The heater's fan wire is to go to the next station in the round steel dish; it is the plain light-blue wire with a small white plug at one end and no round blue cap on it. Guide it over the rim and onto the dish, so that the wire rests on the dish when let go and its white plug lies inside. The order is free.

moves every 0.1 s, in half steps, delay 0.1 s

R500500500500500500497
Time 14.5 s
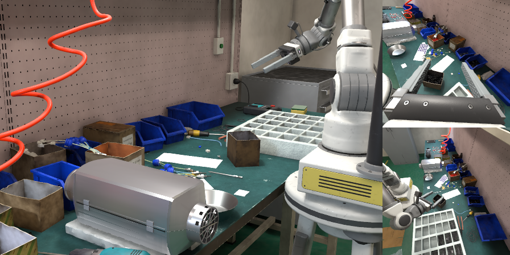C515 R558546625414544474470497595080e610469572

R493506507499502499500
R482516516499508496494
R463532534499514493500
R447548549499522487493
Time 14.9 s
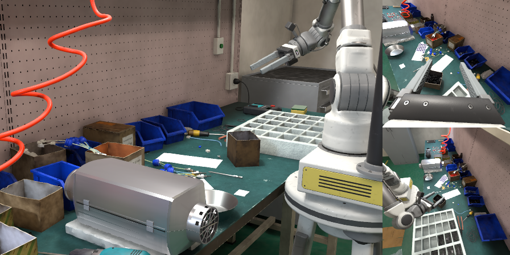C515 R556548627414545477473498596071e609469573

R434560561498528486500
R429564565498530483493
R426568568498532483500
R425568569499532484492
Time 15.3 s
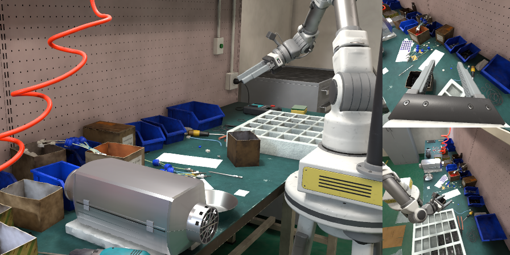C515 R544559639416553491490501599057e604472577

R426566568499532484500
R428566569498532483493
R429568568498532483500
R432574565498532483494
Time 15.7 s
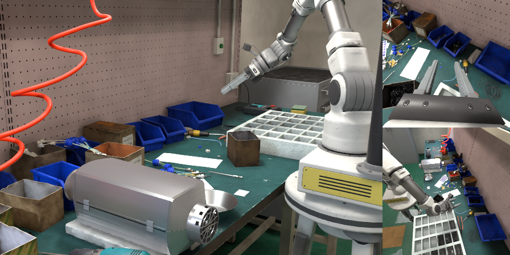C515 R530572652422562506511503599042e596477584

R436580561499532484500
R442586556499528484500
R450594549501526486500
R459600541499524487497
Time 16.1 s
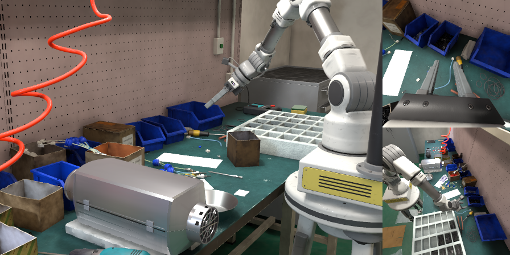C515 R518588664431570519530503595036e585486591

R469596531500522489507
R478586523500516492500
R487568515500512494500
R491550508500508497500
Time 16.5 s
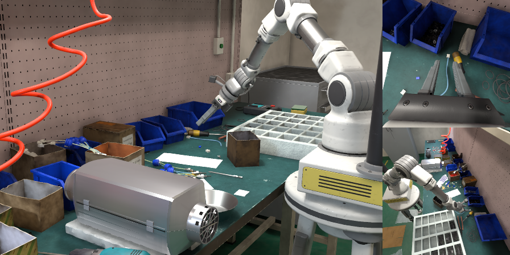C515 R512606670439575527541501591033e577497598

R494530505
R498514504501502499503
hold
R500498500500500500496
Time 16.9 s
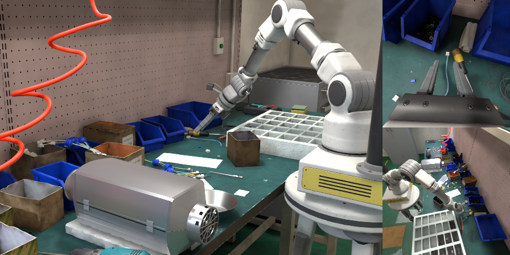C515 R511612671441575529544500590036e576502600

hold
hold
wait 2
R501506499
R501510499500500500496
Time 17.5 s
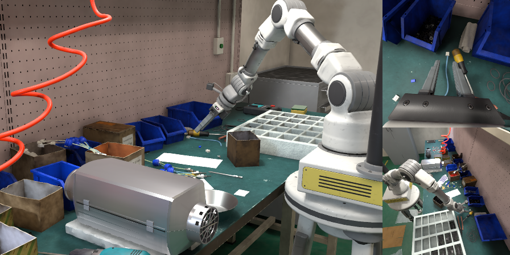C515 R511611671441575529544500590032e576501600

R501514499
R500512500
R501514499
R501514499499502499496
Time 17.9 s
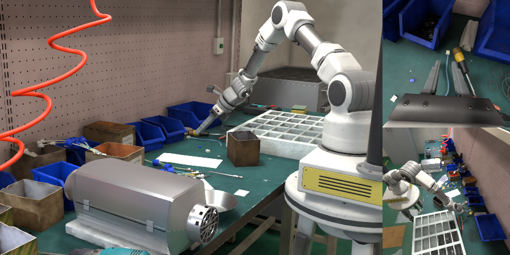C515 R511614671441575529544500590028e576503601

R501514499
R500512500
R500512500
R499512501
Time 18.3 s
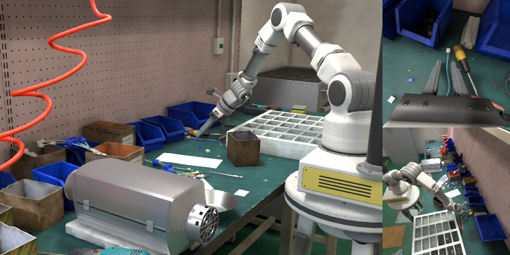C515 R511617670442576529545500589024e576504602

R500512500
R500512500
R500512500
R500514500
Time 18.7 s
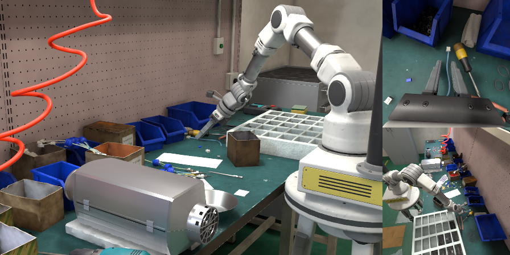C515 R511619670442576529545501589024e576506603

R501512501
R500500500
hold
hold
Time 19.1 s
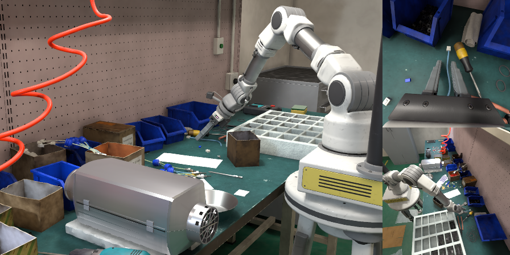C515 R511620670441576529545500589024e576507604

hold
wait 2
R500500500500500500476
hold
hold
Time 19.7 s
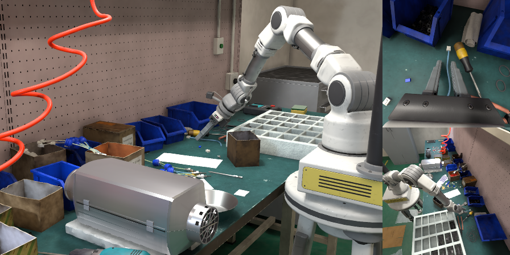C515 R511620670441576529545500589015e576507603

R500500500
hold
R501492501
R500482500
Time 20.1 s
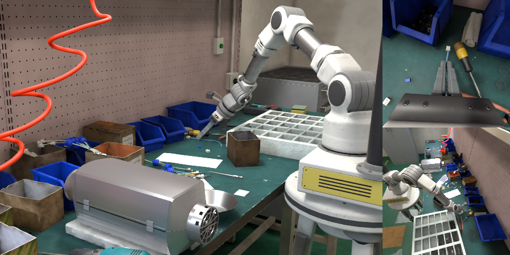C515 R511620670441576529545500589003e576507603

R500462500
R499444499
R499424499
R499410496
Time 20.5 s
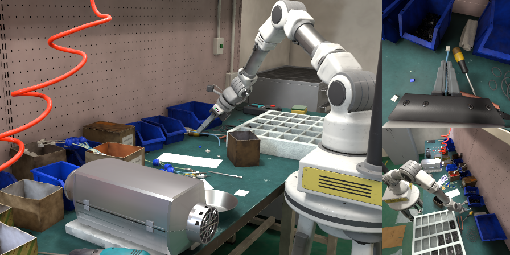C515 R511611671441576529545500589003e576502601

R500404492
R500408489
R501424486
R499442484
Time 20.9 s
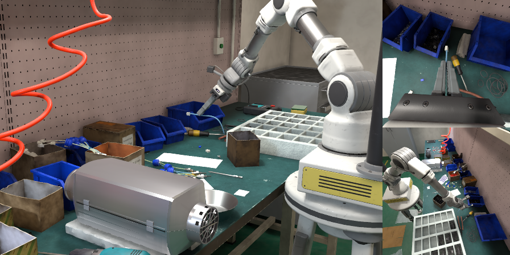C515 R511593669442576529545500589003e575491592

R499466487
R499484493
hold
R500500500
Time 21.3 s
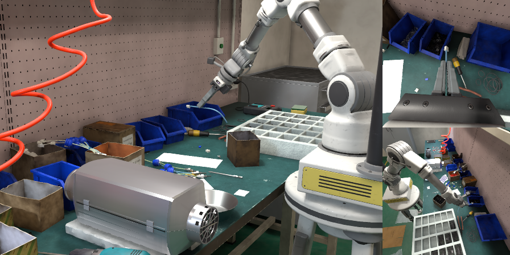C515 R511587667442576529545501589003e575486587

hold
hold
hold
hold
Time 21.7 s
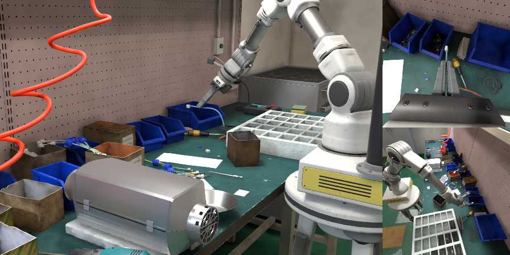C515 R511587667441576529545500589003e575486587

hold
hold
hold
hold
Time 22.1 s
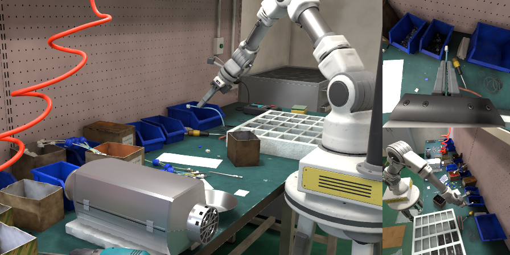C515 R511587667441576529545500589003e575486587

hold
hold
hold
hold
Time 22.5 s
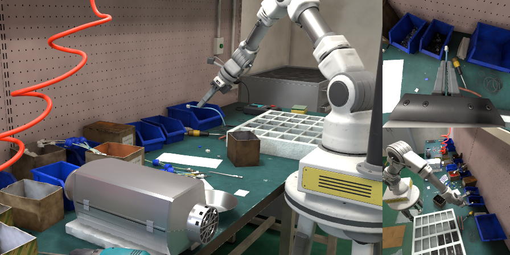C515 R511587667441576529545500589003e575486587

hold
R499490484501496499500
R500478465503490500500
R499462436501482501500
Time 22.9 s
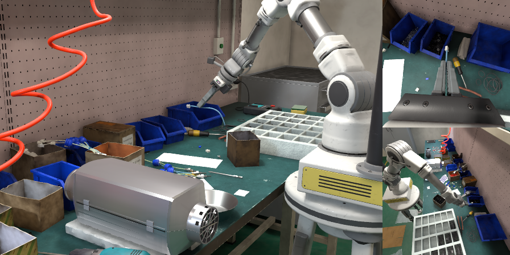C515 R511586665441576528543500590003e575485586

R500456414500474500500
R498454394499468499500
R497458384499466499500
R498468380500466500500
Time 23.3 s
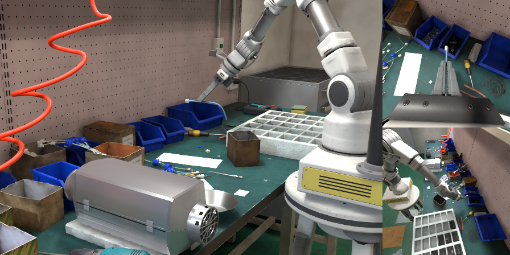C515 R511578648437576519527499596003e579477578

R497476375500464500500
R498486374499464499500
R497494375500464497500
R499500371500464497500
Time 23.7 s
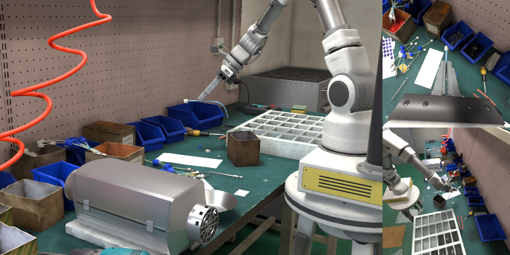C515 R510573624435576504504499600003e583469568

R499504371500464497500
R500506373497464497500
R498506374499464499500
R498506374499464499500
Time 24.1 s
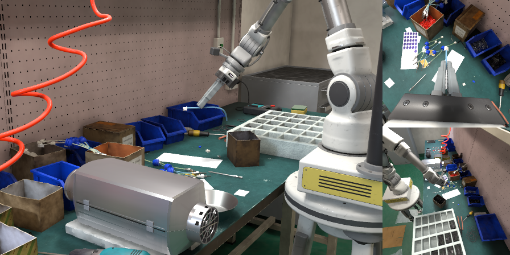C515 R509574599437577489481499598003e586465559

R500506375500464497500
R501508377500464497500
R501512374500464497500
R501516374499464499500
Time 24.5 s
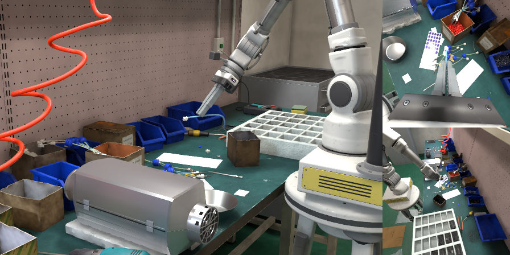C515 R509575574443578474458499591003e587462552

R501520377499464499500
R501524377499466499500
R501528380500466500500
R501532380500466500500
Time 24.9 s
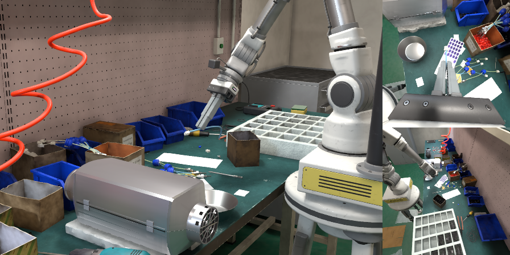C515 R509580550451578462438499578003e585462549

R499536384500466500500
R501540388501468499500
R502540398500472500500
R502532419500478500500
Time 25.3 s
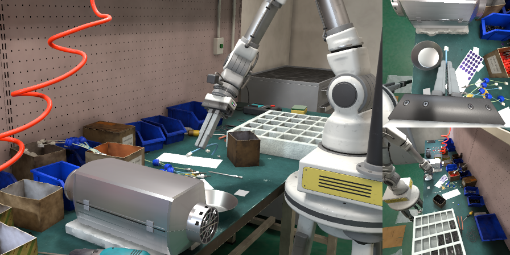C515 R509587528461579452422499562003e578463549

R502522443500484500500
R500512470
hold
hold
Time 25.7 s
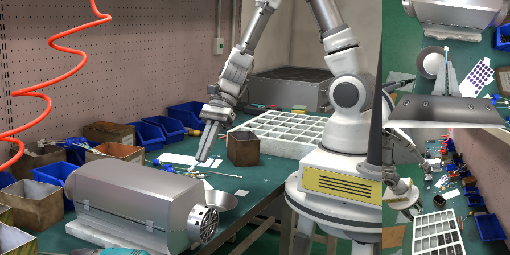C515 R509591518466579449416499555003e572466550

hold
hold
R504518496503500497500
R506538492506500495500
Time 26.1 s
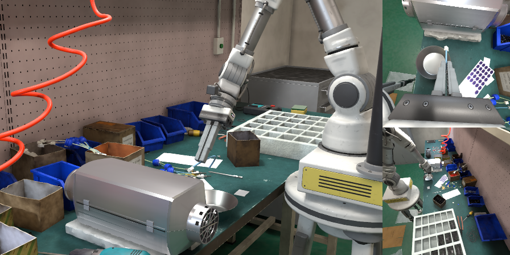C515 R509591518466579449416499555003e572466550

R509562486509500492500
R512576484512500492500
R518578478510500493500e443548544
R521568473509500495500
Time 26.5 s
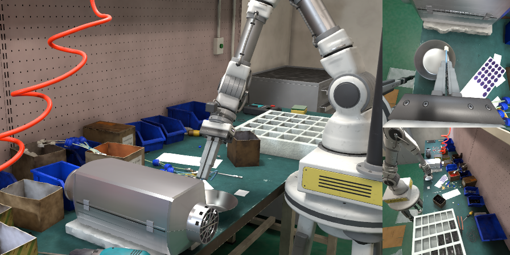C515 R511604515470583454416500555003e564471554

R524554470504500496500
R524540470
R519530477
R514520482
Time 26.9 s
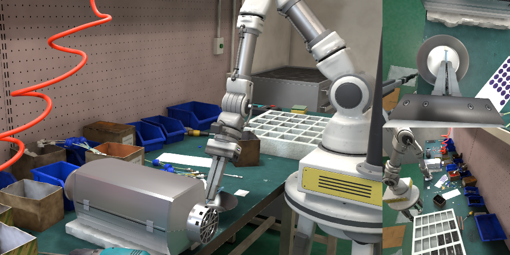C515 R515614509472585456416501554003e554478556

hold
hold
R500500500
hold
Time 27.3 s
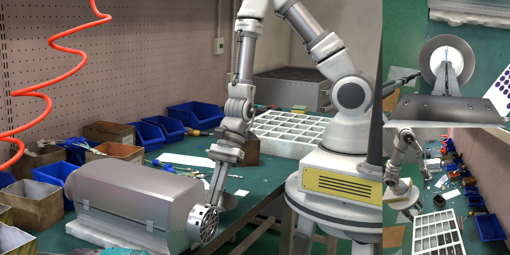C515 R516616507472585456416501554003e550479552

hold
R500500500500500500519
hold
hold
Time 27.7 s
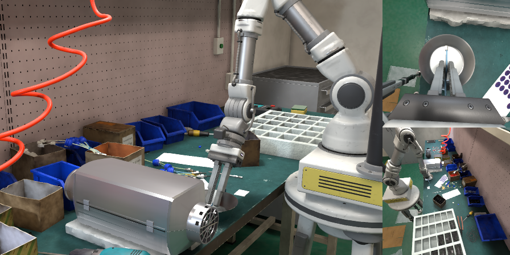C515 R516616507472585456416501555019e550479551

hold
R500492500
R499480501
R501458501500500500505
